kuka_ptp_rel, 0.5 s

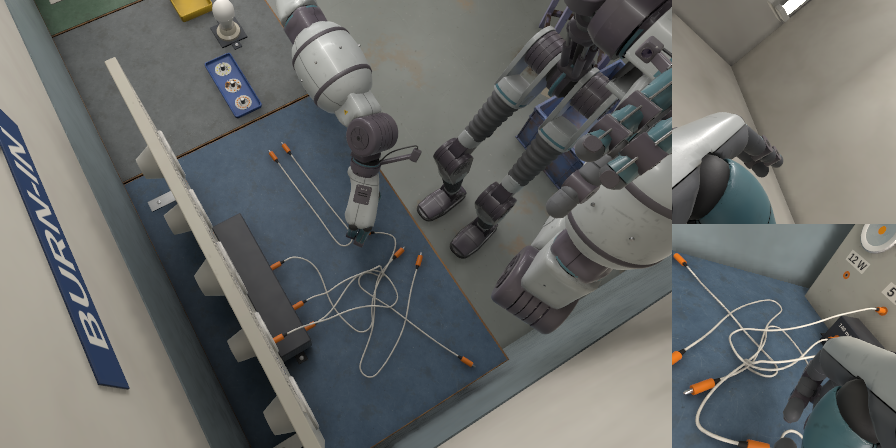R joints 95 44 -98 124 36 -56 58, 577 -7 854, 0 0 -100, 80 60 0, 8, tips 24 38 133, 26 78 135, 9 54 93. L joints 94 15 5 128 18 -87 6, 640 269 1646, 96 -6 -27, -26 2 -96, 119, tips 21 14 152, 30 -130 154, 6 -130 154. Torso joints 480. Base. Camera 912 285 2021, -23 -27 -94, -79 62 2

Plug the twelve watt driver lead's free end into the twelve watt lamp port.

R: PTP_REL {A1 -0.60, A2 0.19, A3 -0.05, A4 -0.78, A5 -0.36, A6 0.85, A7 -0.48}
R: GRIP(7.9)
L: PTP_REL {A1 0.03, A2 -0.03, A3 -0.09, A4 0.01, A5 -0.07, A6 -0.03, A7 0.03}
